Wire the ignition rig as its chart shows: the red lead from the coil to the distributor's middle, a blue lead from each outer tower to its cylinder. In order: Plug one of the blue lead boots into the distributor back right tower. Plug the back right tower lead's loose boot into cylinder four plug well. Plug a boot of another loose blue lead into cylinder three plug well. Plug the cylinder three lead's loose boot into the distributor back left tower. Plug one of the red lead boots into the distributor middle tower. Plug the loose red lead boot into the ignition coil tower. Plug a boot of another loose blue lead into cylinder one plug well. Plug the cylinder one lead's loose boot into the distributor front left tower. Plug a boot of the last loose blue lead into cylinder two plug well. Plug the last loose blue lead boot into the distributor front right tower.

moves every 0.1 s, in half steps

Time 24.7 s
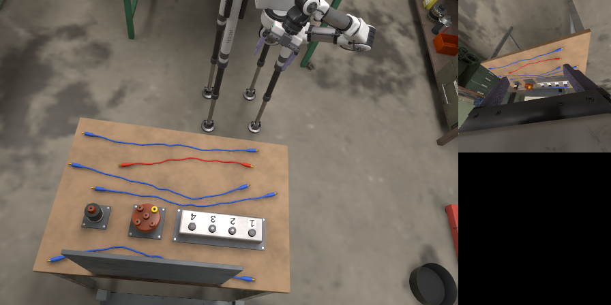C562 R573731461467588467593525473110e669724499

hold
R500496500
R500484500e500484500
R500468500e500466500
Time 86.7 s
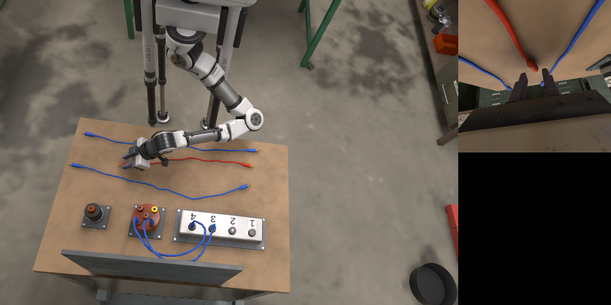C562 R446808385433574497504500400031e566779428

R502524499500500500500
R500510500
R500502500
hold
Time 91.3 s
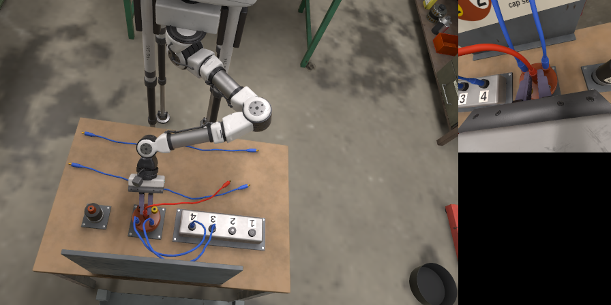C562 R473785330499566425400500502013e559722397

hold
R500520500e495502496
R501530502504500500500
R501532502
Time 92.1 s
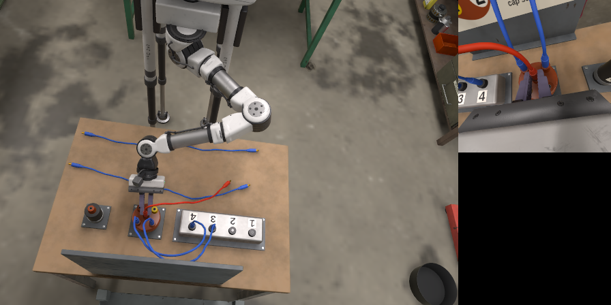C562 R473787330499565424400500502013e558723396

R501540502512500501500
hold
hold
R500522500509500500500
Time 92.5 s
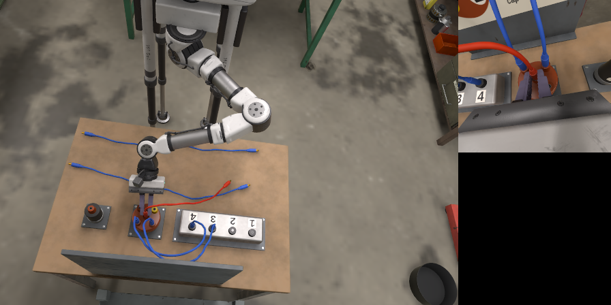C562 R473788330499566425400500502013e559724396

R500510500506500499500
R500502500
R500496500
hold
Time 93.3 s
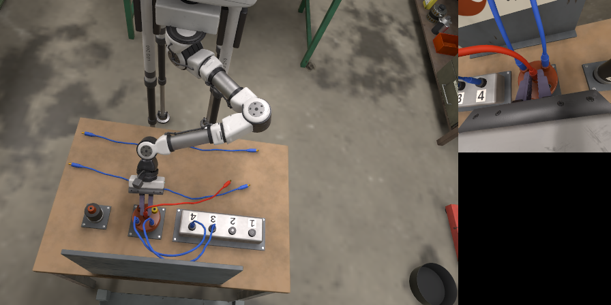C562 R473788330499568427400500502013e559723396

hold
hold
R500498500500500500500
hold
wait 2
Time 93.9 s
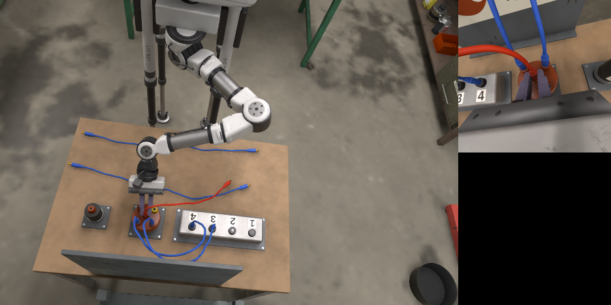C562 R473788330499568427400500502013e559723396

R500500500500500500500
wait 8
R500500500500500500510
R500500500500500500509
hold
hold
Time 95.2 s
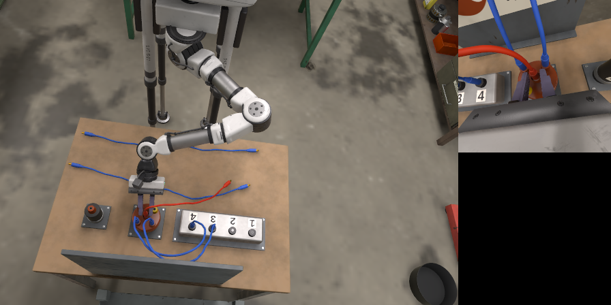C562 R473787330499568427400500502023e559723396

hold
hold
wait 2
R501488511497500499500
R502476524496500497500
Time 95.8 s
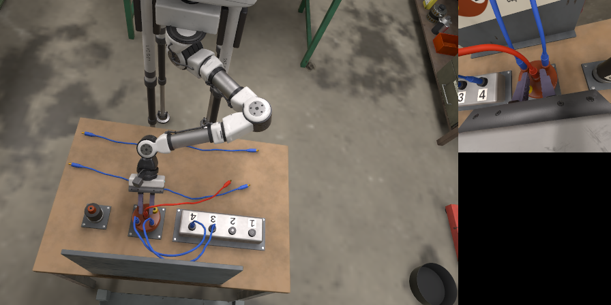C562 R473787331499568427400500502022e559722397

R509464541499500482500
R519458556504500466500e476430493
R536462562511502449500e466414491
R555474564518504436500
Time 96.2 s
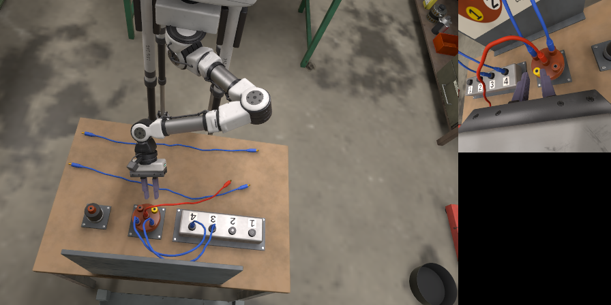C562 R479778344518569429404529504022e555710396

R569490556526504434500e477456495
R579502548534504436503e483474498
R582508546543504440500
R584506546550504446500
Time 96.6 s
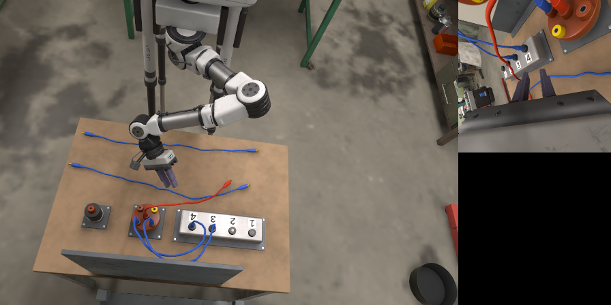C562 R496778354547570446427565521022e551701396

R582506546556506452500
R584508546559506459500
R584508546564506467500e511478521
R581508545566506475500e518482524
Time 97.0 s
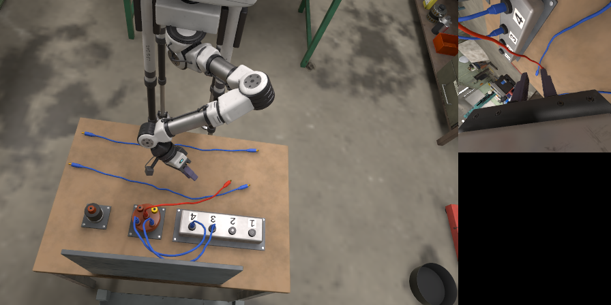C562 R514780364565572475449566556025e552695400

R581508545568506483500e528490530
R579512546570508491500e533500532
R576522543570508503500e538510532
R570532537567508509500e537522526
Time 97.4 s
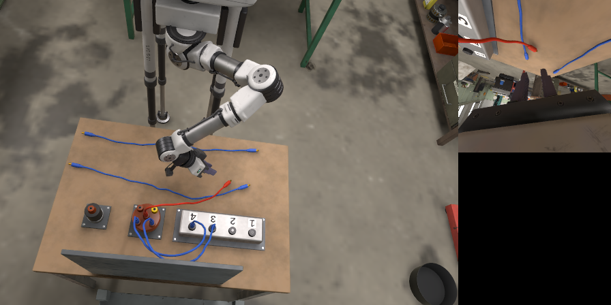C562 R531784373567574509455530584025e559695407

R555542530557508512500e530532513
R536546519544508515500
R522540511528504510500
R513528507515502506500
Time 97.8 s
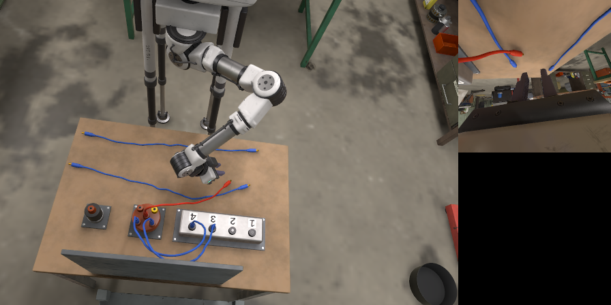C562 R538793377562573528458501591025e564702408

R504514503
hold
hold
hold
R510500493499494503500
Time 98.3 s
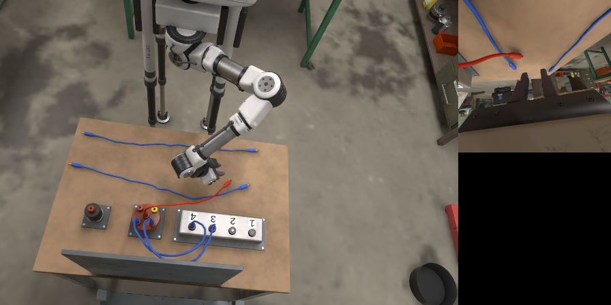C562 R538794377561574528458500591025e565704408

R523502483497486504500
R538512473495474507500
R545526469492464511500
R533544477492460511500e519534510
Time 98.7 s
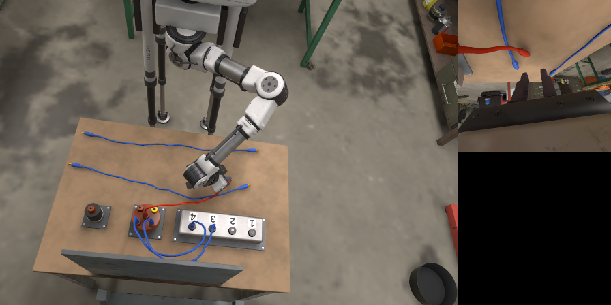C562 R545797372551578536442500582025e568708411

R517558489491464509500
R504556495492472507500
R502546499493480504500
R500532500
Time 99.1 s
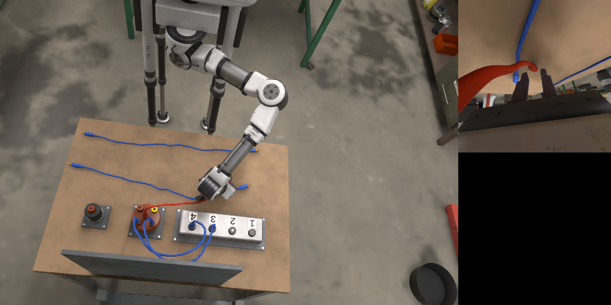C562 R548808370538582542426500567025e571716412

R500522500498498501475
hold
R500502500
hold
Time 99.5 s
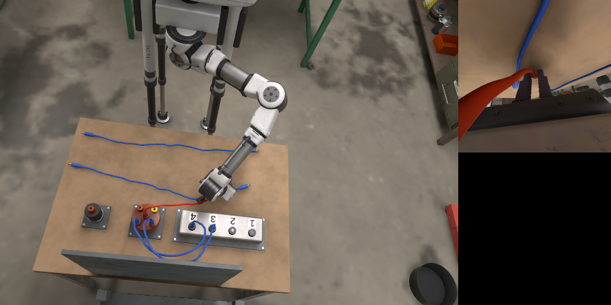C562 R547811371537583542425500566014e571718412

hold
hold
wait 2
R496488500499500498500
R487472500498502496500
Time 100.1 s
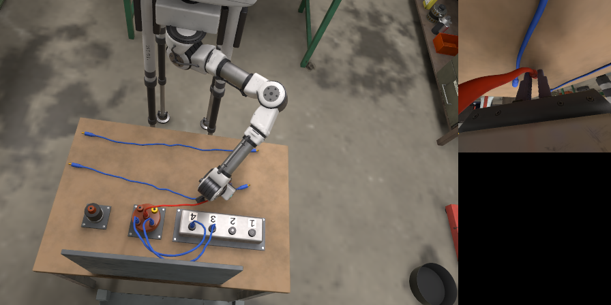C562 R547809370538583541425501566013e571717412

R468452499491504491500e485458492
R449438498482504484500
R426432497475506479500
R408436498468506479500
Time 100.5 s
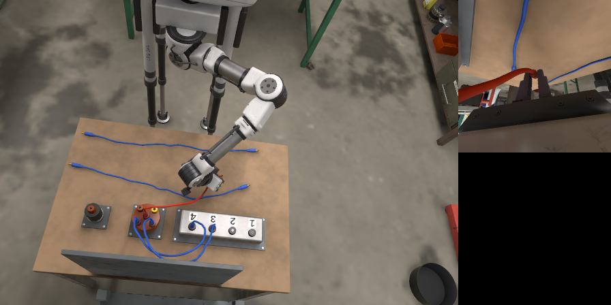C562 R534796370550583527429521568013e567707409

R396446497464506483500e451454465
R390454498461508487500e443460458
R385462498459508492500e439470455
R383468498458508498500e431476453
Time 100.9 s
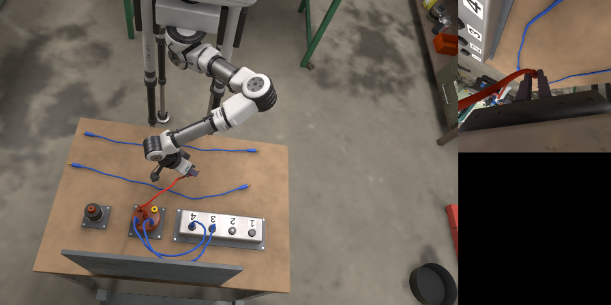C562 R510786370557582499435546561013e555699401

R380472497459508504500
R377476496457508509500
R375478495458508516500e427494458
R374478493461508521500e427494462
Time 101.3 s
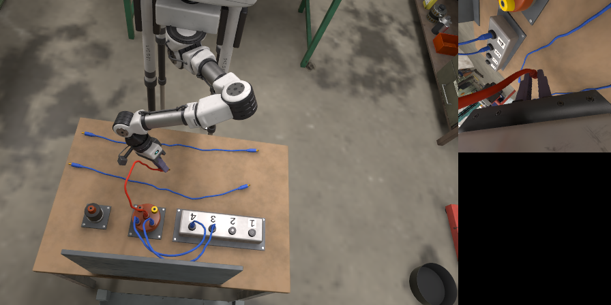C562 R483781370549582470434558548013e539696391

R372478487462510527500e433498468
R372478483465510532500e448524467
R373476476473510538500e464546467
R375476463476510540500e470540473
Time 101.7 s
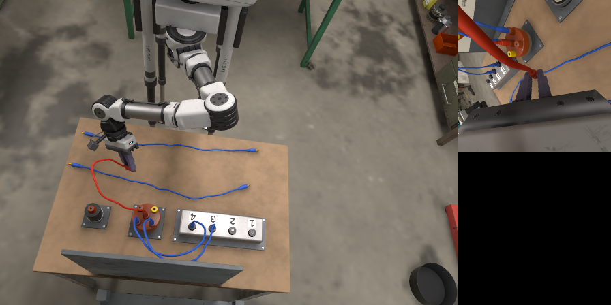C562 R458776366529581450425552541013e527701383

R384476445481510544500e482528484
R396474429486510546500e504530491
R418476408496510548500e529540498
R442484393501510545500e547550502
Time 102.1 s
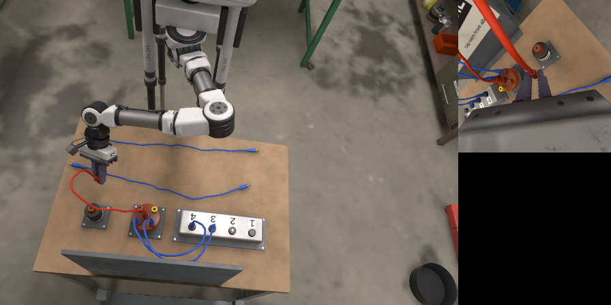C562 R434770349495581442413525543013e526708380

R459496395504510541500e545556503
R470510411506508536500e535558502
R483526443506506524500e523550501
R492538473506504515500
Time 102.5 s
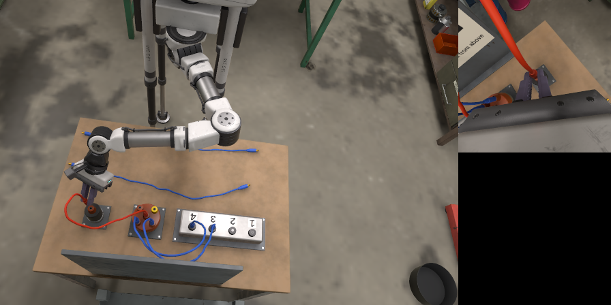C562 R428774334474580447412503548013e533719380

R498536488502502508500
R502526495
R502514499
hold
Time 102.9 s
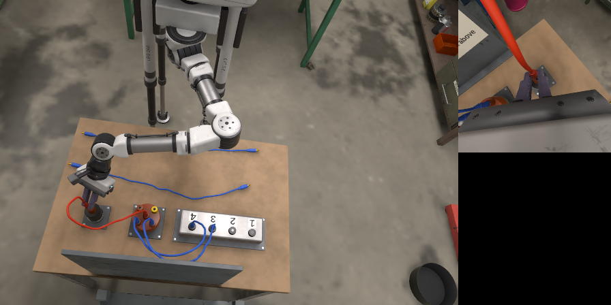C562 R427778333472580447412501548013e534724380

hold
hold
hold
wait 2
R504502503
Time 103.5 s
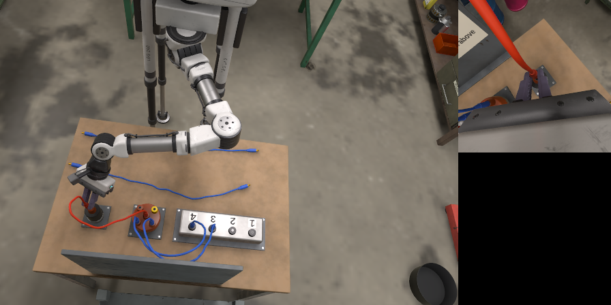C562 R428778333472580447412501548013e534724380

R506506506
R505510504501500502500
R500510500
R500512500
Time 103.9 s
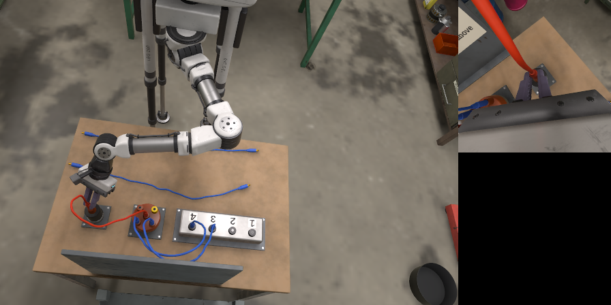C562 R428780334471580448412500548013e535725381

R500514500
R500514500
R500514500
hold
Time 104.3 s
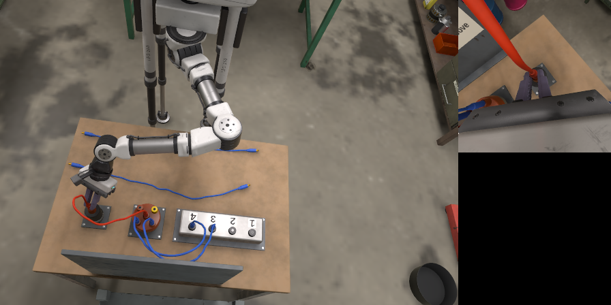C562 R428782334471580447412500548013e535727381

hold
hold
R502514499502500499500e495498498
R502524499
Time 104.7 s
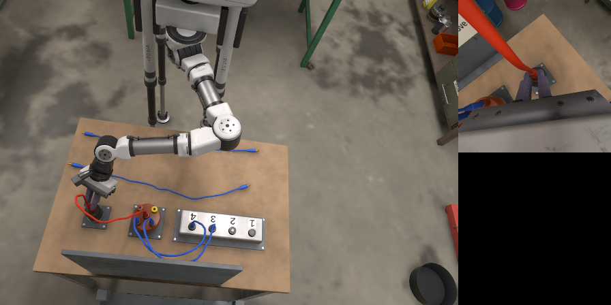C562 R428783334471580447412500548013e535727381

R503528501503500496500
R502530499
R503526501505500497500
R503530501
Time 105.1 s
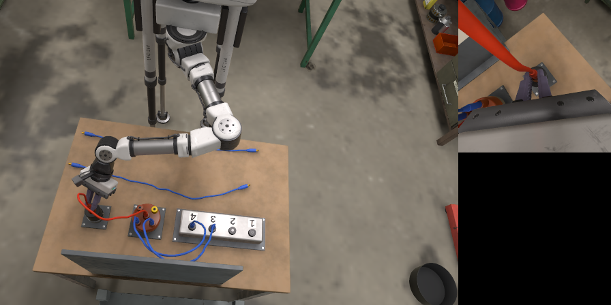C562 R428784334471580447412500548013e535728381

R503532501
hold
R502534499508500493500
hold
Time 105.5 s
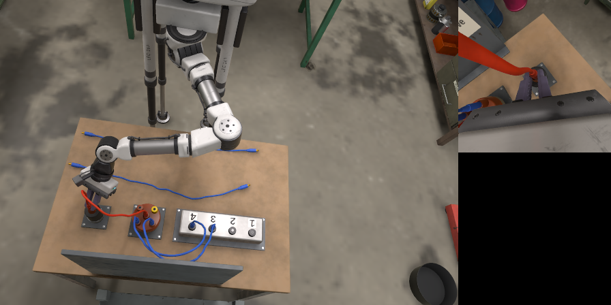C562 R428784334470579447412500548013e535728381

hold
R502520499505500497500
R502510499
R502502499503500496500
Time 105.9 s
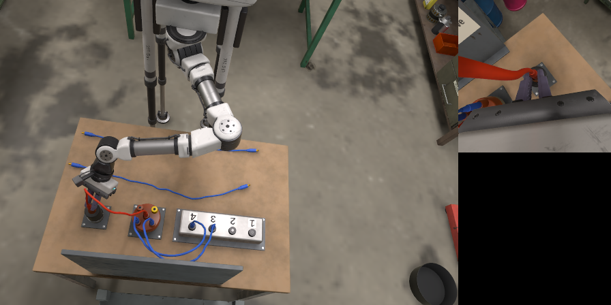C562 R428784334470580447413499548013e535728381

R502496499
hold
R502494499
hold
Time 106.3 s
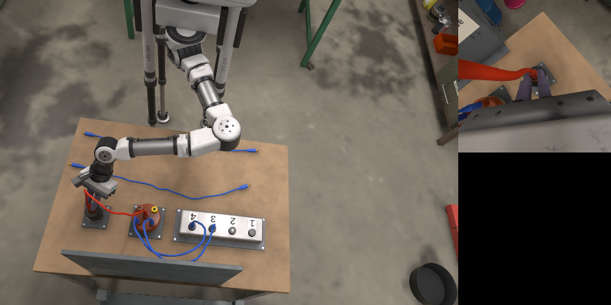C562 R428784334471581448413500549013e535728381

hold
hold
R500500500500500500500
hold
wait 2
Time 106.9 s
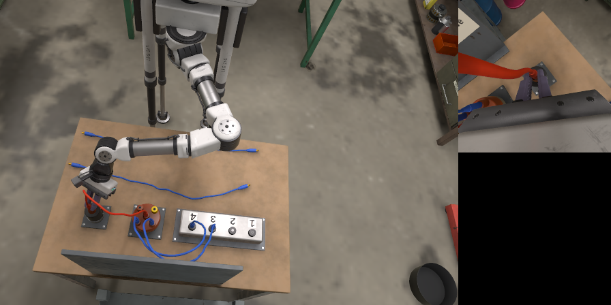C562 R428784334471581448413500549013e535728380

hold
R500500500500500500510
R500500500500500500509
hold
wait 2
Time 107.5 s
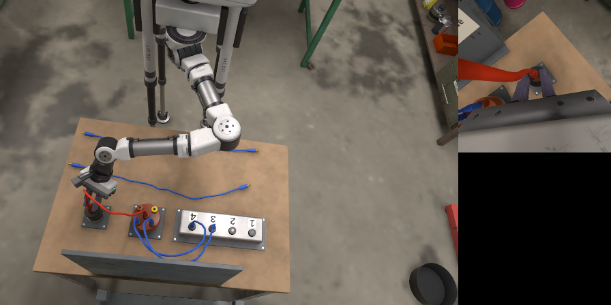C562 R428784334471581448413500549022e535728380

hold
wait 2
R506488506498498501500
R513474516497496499500
R532458530496490493500
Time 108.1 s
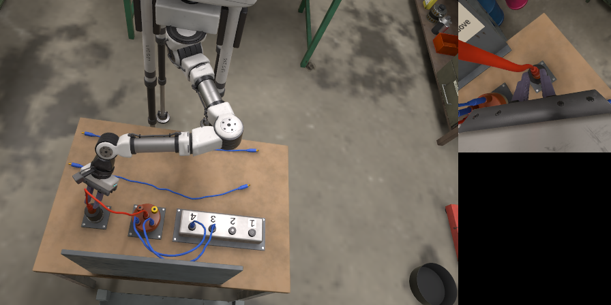C562 R429782335472580447412500547022e536727381

R554452541493480488500e518450513
R584462546492470477500e515438515
R612478544492462468500e511436517
R627498538495462462500e511448517
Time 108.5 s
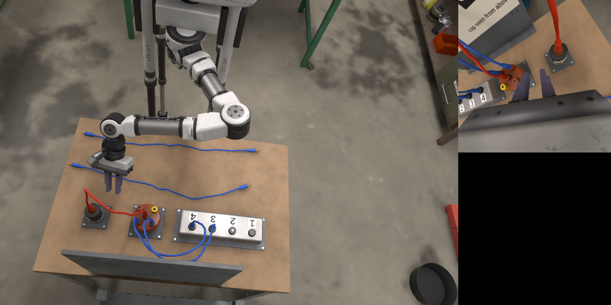C562 R447774344496579439406517528022e539715384

R634514532502466458500e516462516
R634520530510472456500e517468518
R634520530517478456503e519470522
R633520530525482457500e529474525
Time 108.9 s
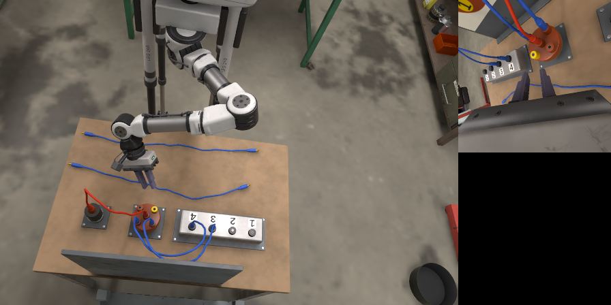C562 R479778352536578448413548511022e544707389

R632518529532488458500e533480528
R632518529540494460500e536480533
R630518530545498466500e539480538
R627518529551504472500e543484542
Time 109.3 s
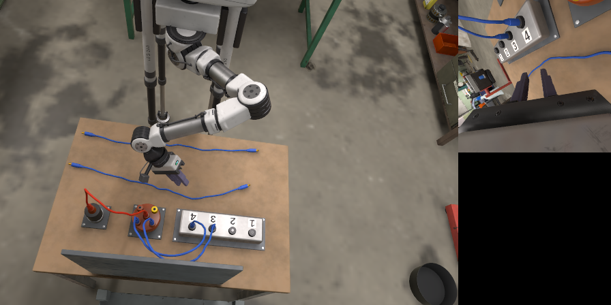C562 R503781357557576469426564523025e552703396

R624518528556508477500e544488544
R623518526558514482500e544490547
R622516527561518487500e542492548
R619516526564522492500e538492545
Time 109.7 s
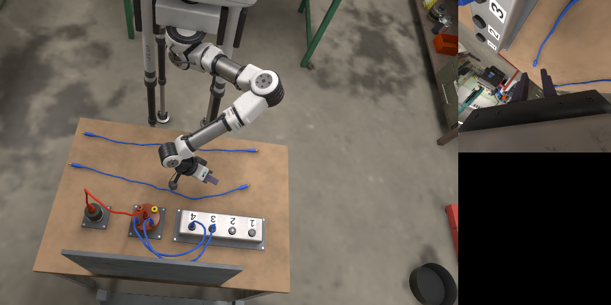C562 R530785362566575496440556556025e562701407

R614520525565526499500e535496543
R605528522564528504500e527504533
R593538520559528509500
R570544516550526512500
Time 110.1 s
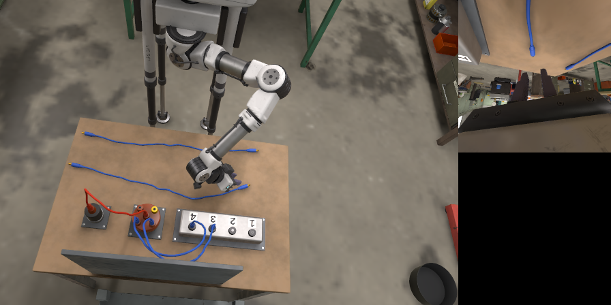C562 R555792368566573520455517588025e568702414

R548546513540522510500
R529538507524514507500
R513528502512508505500
R505514502
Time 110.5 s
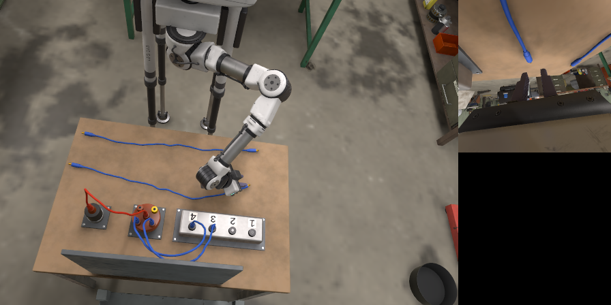C562 R561800369564573525464500593025e570707414

hold
hold
hold
R510504497
R518512495
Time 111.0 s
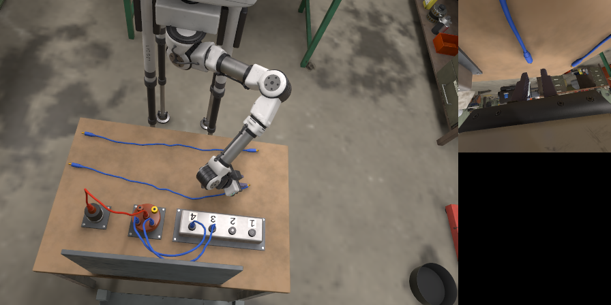C562 R561800369564573525464500593025e571707415

R519530497
R514544497e498522488
R510544497e497524486
R503536501
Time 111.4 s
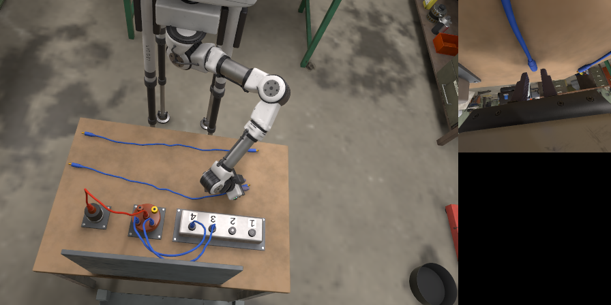C562 R565808368564572525464500593025e571712413

R500524500
R500516500
hold
hold
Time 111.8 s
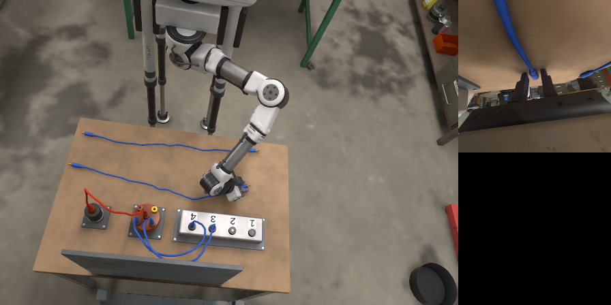C562 R565812368564573525464500593025e571715412

R500502500500500500475
hold
hold
hold
hold
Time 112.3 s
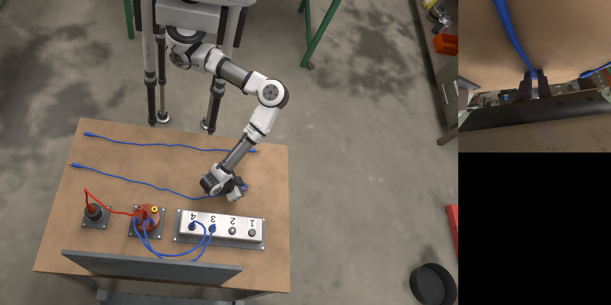C562 R565812368564572525464500593013e571715412

R500502500
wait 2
R499488498497500499500
R500470496492498498500
R501450493475492491500
R501438493454486486500
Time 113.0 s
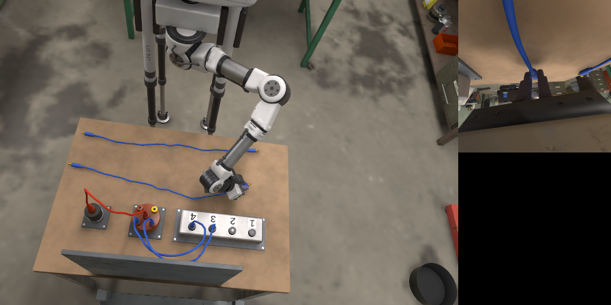C562 R565808367565573522462505592013e572711415

R500432487440484487500e521466552
R501428481433482491500e530482563
R503430471430480497500e527484563
R504436461429480504500e523484558
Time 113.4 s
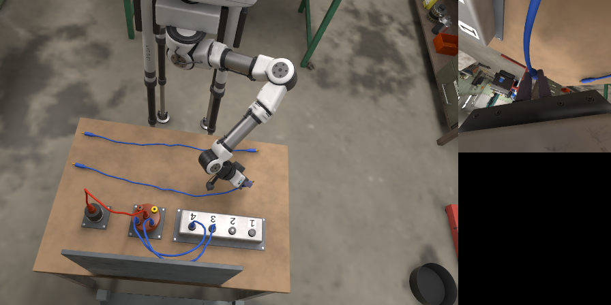C562 R565791363569572494451552570013e577705427

R505448450431482512500e522500554
R504458441433482518500e521512548
R504468432434482525500
R504476427435482531500
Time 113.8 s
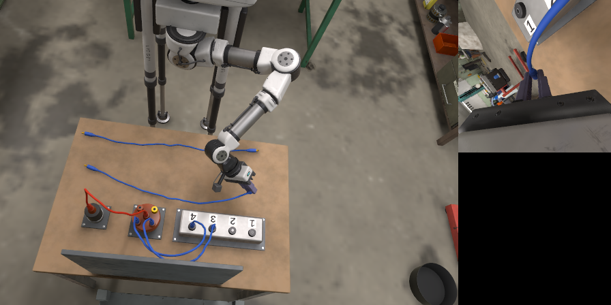C562 R566781351562571468435570529013e581707437

R504484423439482538500
R504488423444484544500e522570531
R504492423450484550500e518574529
R504498423454484554500e513586520
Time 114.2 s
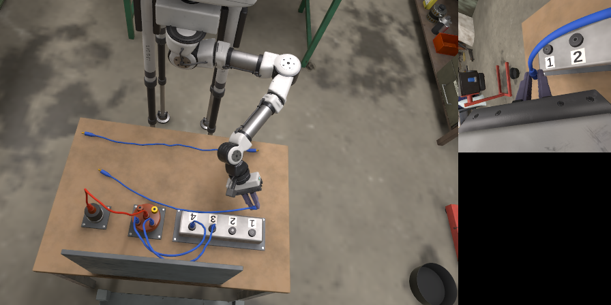C562 R566777334545570445414550492013e586722444

R504510427460484556500e507590512
R503524439468486554500e500586509
R502536458476490545500e498576508
R501538477486494533500
